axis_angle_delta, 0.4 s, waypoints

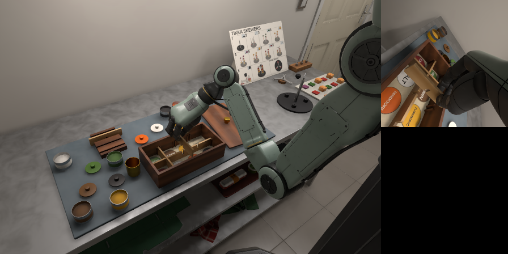R 501 -157 112, 29 -12 -95, 57 82 7, 1, tips 20 46 148, 31 66 150, 8 66 149, -14 51 68. Base. Camera 255 468 704, 24 -73 -64, -93 -35 5

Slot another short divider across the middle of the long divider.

position: 0.0 0.0 -1.6; rotation: -0.58 -0.81 0.01 2.3; gripper: 0.0; thumb: 0.2 1.4 -0.4; index: -0.1 -0.7 -0.3; middle: 0.0 -0.7 -0.3; ring: 0.0 -0.1 0.0
base: 0.0 0.0 0.1
